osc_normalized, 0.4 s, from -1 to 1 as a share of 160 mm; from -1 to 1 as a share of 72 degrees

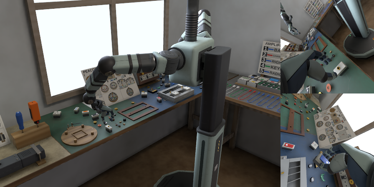R 406 -297 187, 0 1 -100, 87 49 1, 17, tips 13 24 104, 20 53 106, 6 54 105, -8 36 47. L 402 331 68, 0 0 -100, 19 98 -1, 35, tips 12 -16 104, 20 -63 105, 5 -63 105, -8 -34 56. Base. Camera -527 1239 800, 55 -73 -40, -80 -59 -2

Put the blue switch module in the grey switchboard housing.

[-0.277, -0.483, -0.278, 0.006, -0.005, 0.465, 0.97, 0.004, -0.014, 0.002, -0.001, 0.006, 0.001, 0.000, 0.000, 0.000, 0.000, 0.000, 0.000, 0.000, 0.000, 0.000, 0.000, 0.000, 0.000, 0.13, 0.000, 0.000, 0.000, 0.000, 0.000, 0.000, 0.000, 0.000, 0.000, 0.000, 0.000, 0.000, 0.000, 0.000, 0.000]
